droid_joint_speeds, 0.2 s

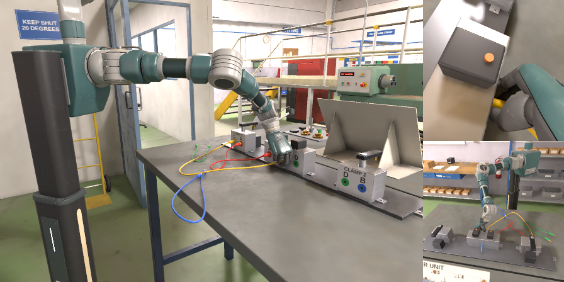R joints 86 85 -117 74 -105 65 -38, 383 -659 41, 37 5 -93, -70 -64 -31, 0, tips 16 43 123, 22 54 125, 6 47 123, -10 43 56, -22 42 51. Torso joints 805. Base. Camera -684 -754 415, 90 34 -26, 34 -94 -2

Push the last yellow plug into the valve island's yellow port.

[0.01, 0.02, 0.00, 0.05, -0.03, 0.01, 0.03, 1.00, 0.002, -0.011, -0.001, 0.000, 0.008, 0.000, 0.001, 0.012, -0.001, 0.000, 0.000, 0.000, 0.000, 0.000, 0.000, -0.001, 0.000, 0.000, 0.00]
